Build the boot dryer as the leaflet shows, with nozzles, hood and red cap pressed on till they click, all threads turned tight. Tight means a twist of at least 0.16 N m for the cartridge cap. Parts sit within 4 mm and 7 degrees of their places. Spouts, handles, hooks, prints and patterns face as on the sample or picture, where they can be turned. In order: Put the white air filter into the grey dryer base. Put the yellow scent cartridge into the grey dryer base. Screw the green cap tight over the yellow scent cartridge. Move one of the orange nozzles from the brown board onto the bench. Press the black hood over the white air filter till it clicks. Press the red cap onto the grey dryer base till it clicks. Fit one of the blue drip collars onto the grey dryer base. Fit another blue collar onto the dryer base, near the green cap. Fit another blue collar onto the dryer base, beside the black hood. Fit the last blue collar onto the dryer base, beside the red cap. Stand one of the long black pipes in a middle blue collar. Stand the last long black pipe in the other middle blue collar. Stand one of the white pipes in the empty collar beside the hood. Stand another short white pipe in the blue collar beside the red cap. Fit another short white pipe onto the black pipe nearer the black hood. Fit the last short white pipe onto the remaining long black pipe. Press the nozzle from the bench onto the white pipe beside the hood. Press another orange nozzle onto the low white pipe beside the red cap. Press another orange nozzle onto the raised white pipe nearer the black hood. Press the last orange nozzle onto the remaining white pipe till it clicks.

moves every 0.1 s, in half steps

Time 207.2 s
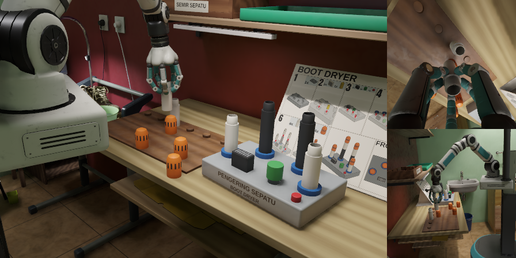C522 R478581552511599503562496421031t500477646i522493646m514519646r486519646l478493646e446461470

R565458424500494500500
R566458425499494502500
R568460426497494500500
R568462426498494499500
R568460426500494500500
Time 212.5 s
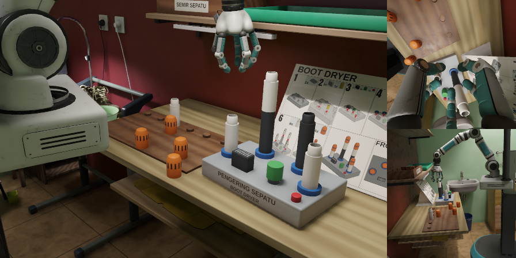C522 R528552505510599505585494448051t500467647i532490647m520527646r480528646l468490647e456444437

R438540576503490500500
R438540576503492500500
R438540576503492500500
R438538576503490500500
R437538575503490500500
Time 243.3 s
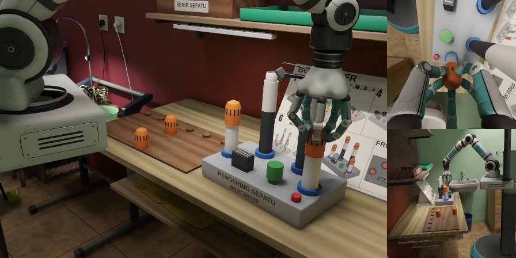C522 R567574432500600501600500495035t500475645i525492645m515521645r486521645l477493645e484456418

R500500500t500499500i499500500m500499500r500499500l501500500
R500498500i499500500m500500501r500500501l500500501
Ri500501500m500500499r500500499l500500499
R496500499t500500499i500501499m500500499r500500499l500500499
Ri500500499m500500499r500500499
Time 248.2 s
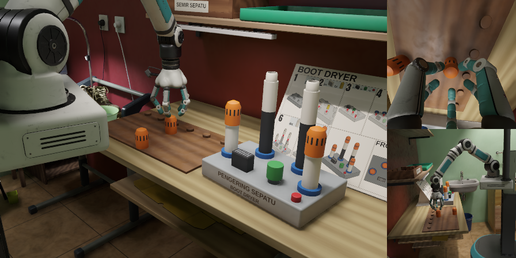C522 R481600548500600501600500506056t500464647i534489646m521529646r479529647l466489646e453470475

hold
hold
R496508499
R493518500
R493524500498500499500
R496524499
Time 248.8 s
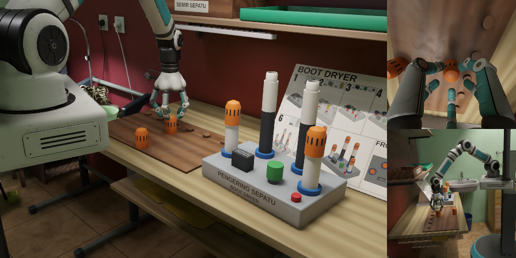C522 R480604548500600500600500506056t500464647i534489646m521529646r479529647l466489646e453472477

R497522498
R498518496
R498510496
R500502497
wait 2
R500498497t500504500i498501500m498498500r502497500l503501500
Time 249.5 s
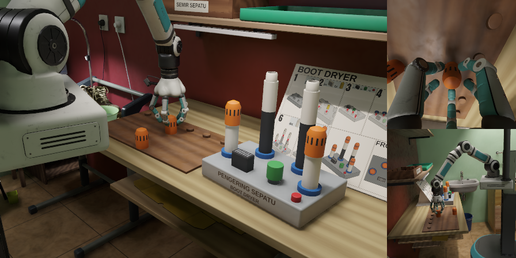C522 R480608548500600500600500506056t500464647i534489646m521529646r479529647l466489646e453474479

R500500497t500505500i496502500m497497500r503495500l504501500
Rt500505500m497497500l504501500
Rt500505500i496501500m498496500r503495500l504501500
Rt500505500i496501500m498496500r503495500l504501500
Rt500505500i496501500m498496500r503495500l504501500
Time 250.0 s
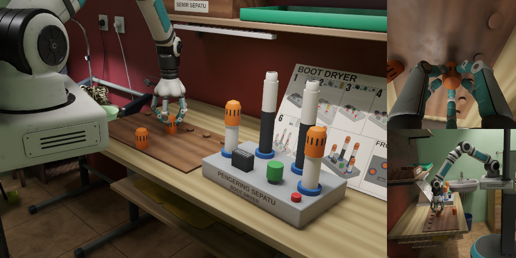C522 R480608548500600500600500506040t500473647i528491646m517524646r484523647l472491646e453475479

Rt500505500i496501500m497497500r503495500l504502500
Rt500500499i496501500m500501500r500500499l504502500
Rt500500499i501500500m500501500r500500499l504502500
Rt500507497i493502497m495493497r506491496l507502497
R498492499t500520491i477508487m484478487r517477486l522507487
R498486499t500525487i468510480m480472480r521471479l530510480
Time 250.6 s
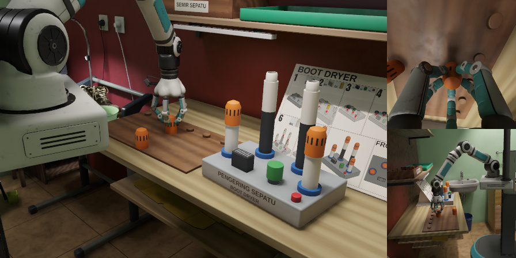C522 R480608548500600500600500506036t500475646i526492646m516522646r485521647l476492646e453474479

R500486497
Rt500524486r520472478
Rt500525486i469510480m480473479r521471477l530509480
Rt500525485i468510479m480472478l530510479
R501496496t500526484i467511478m479471477r522470475l531510478
R510486487i466511477l532510477
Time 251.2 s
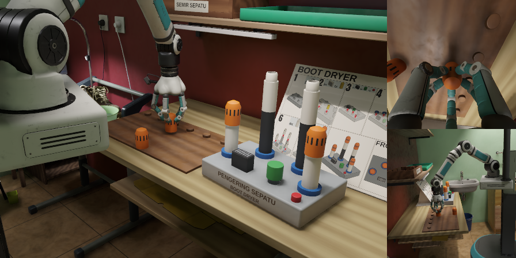C522 R480606547500600500600500506035t500476646i525492646m516522646r485521647l477493645e453473478

R522472477500502500500t500527484m478470476r523469474
R536454462500506500500i465511476m478470475r523468473l533510477
R548440449500508500500t500528483i465511475m478469474r523467472l534511476
R556430442500508500500t500528482i464511474m477468473r524467471l534511475
R557428440500508500500t500529482r524467470l535511474
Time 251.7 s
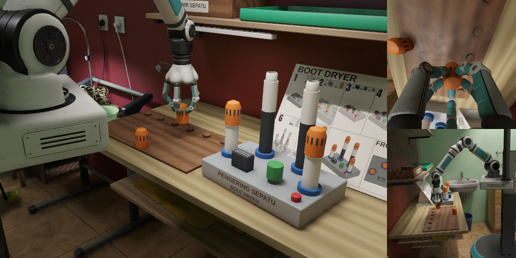C522 R492592536500600500600500501035t500476646i525492646m516522646r485521646l477493645e456464468

R557428440500508500500t500530480i462512471m476466470r525465468l537512472
R558430439500508500500t500531480i461512471m475466469r526465467l537512471
R558428439498508499500
R558428439498508499500
R557428438500508500500
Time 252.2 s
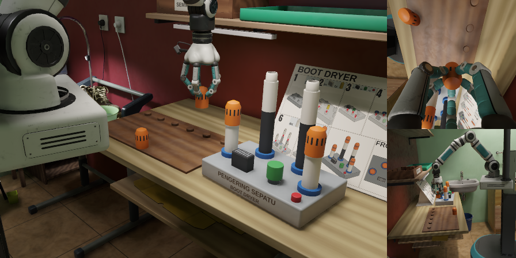C522 R508574520500600500600500493035t500476646i525492646m516522646r485521646l477493645e458453454

R557430438500508500500
R557428440498508499500
R559430442498508499500
R560430440500508500500
R560430437500508500500
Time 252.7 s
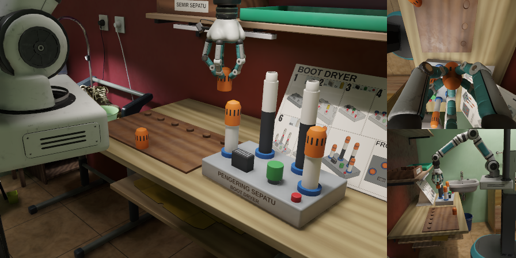C522 R524555504500600500599500486035t500476646i525492646m516522646r485521646l477493645e458447441

R558430439500508500500
R558430439498508499500
R560434437498508499500
R564438435500508500500
R565448434500508500500
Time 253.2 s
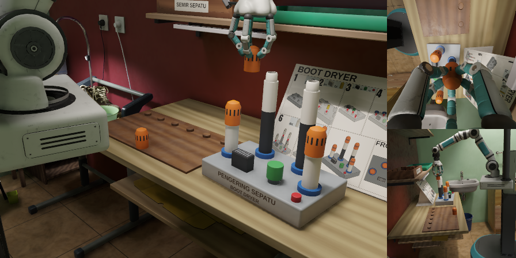C522 R541538488500600500598500478035t500476646i525492646m516522646r485521646l477493645e460444433

R564464435498508499500
R550488450498508499500r525464466l537511472
R534506465
R516508482500502500500
R503502492
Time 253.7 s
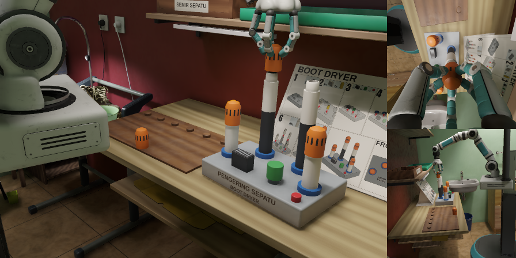C522 R551536479500600500597500474035t500476646i525492646m515522646r485520646l477493645e465446431

hold
hold
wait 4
R497500498
hold
R500498497
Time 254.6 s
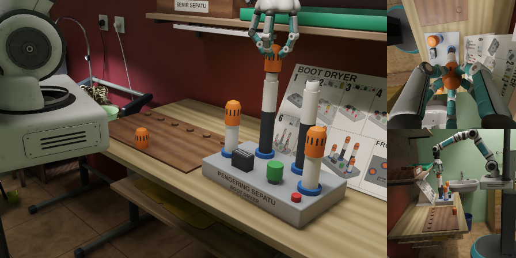C522 R550537479501600500597499474035t500476646i525492646m515522646r485520646l477493645e464446431

hold
R500502497
R498508496t500531479r526464466l536512473
R498516496
R498524496
R500524497
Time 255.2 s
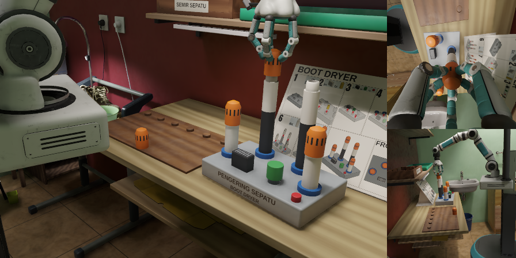C522 R550540479500600500597499474035t500476646i525492645m515522646r485520646l477493645e465446431

R500520497
R498516496
hold
R500508497
hold
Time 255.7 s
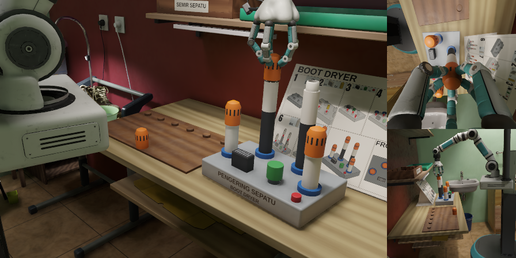C522 R550542478501600500597499474035t500476646i525492645m515522646r485521646l477493645e466447431

hold
R497518498
R498528496
R498534496
R500536497t500530480i461512470r526465467l537512470
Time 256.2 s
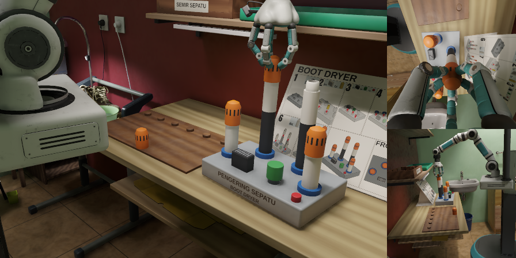C522 R550544478501600500597499474035t500476645i525492645m515522646r485521646l477493645e466447431

R500538497
hold
hold
R500516497t500516492i478507488m486480488r515480487l521506488
R500500497t500500501i499500500m500499500r500499500l501500500
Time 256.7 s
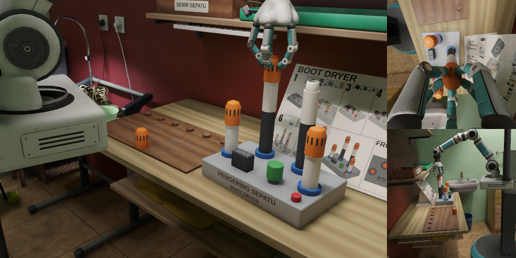C522 R550544478501600500597499474036t500476646i525492645m516522646r485521646l477493645e466447431

R501498498t500499500i500501500m500501500r500500501l500501500
Ri500501500r500500499l500501500
Rt500500499i500500499m500500499r500500499l500500499
Rt500500499r500500499
Rt500496500i504499500m502503500r498503500l496499500
R498496496t500491500i508497500m505506500r495507499l491497500
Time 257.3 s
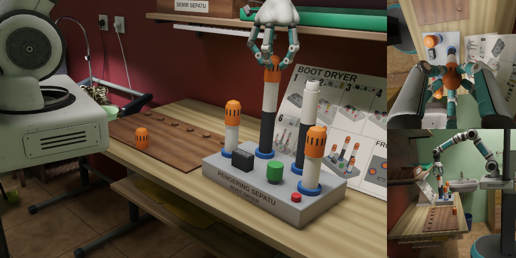C522 R551544479501600500597499474042t500473645i528492646m517525646r483523647l474492645e466447431

R498480499t500491501i508497501r495507500l491497501
R497460500t500495501i504498501m502503500r497504500l494498501
R486450505l498499501
R468452509498500499500
R444476518498502499500
